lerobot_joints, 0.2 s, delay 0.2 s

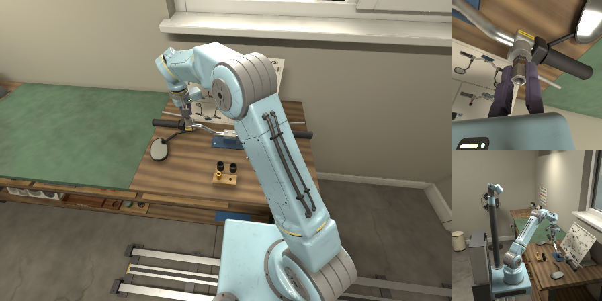R joints -38 44 7 70 -27 78 -15, 519 417 156, 0 0 -100, -63 78 0, 17. Torso joints 490. Base. Camera 12 193 647, 58 7 -81, 12 -99 0
{"j1.pos": -38.4, "j2.pos": 44.1, "j3.pos": 7.3, "j4.pos": 70.4, "j5.pos": -27.4, "j6.pos": 77.8, "j7.pos": -15.2, "grip.pos": 23, "t1.pos": 489.9, "forward.pos": 0.0, "left.pos": 0.0, "turn_left.pos": 0.0}

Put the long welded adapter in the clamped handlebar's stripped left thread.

{"j1.pos": -44.5, "j2.pos": 45.0, "j3.pos": -5.2, "j4.pos": 68.7, "j5.pos": -18.1, "j6.pos": 78.4, "j7.pos": 30.5, "grip.pos": 0, "t1.pos": 489.9, "forward.pos": 0.1, "left.pos": -0.3, "turn_left.pos": 0.0}
